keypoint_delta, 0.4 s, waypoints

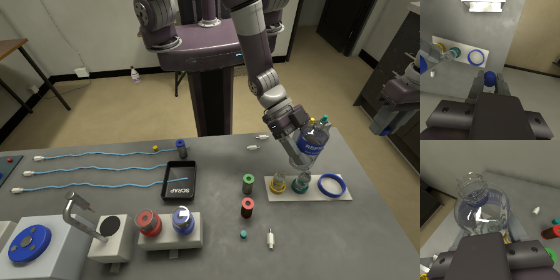R 228 425 309, 48 57 -67, -80 -2 -60, 62. L 400 367 335, -1 100 -1, 100 1 6, 26. Base. Camera 596, -5 75 66, 100 7 0

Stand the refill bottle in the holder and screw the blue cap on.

R593529498490499491504501504 L519493494475499501527500499 B500500500
